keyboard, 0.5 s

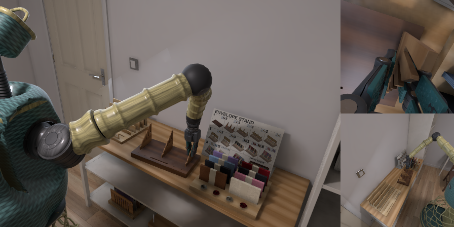R 150 872 1229, 2 100 -1, 87 -2 -49, 16. Base. Camera 1744, 1 45 89, 100 -3 0

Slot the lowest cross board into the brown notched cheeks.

> r92
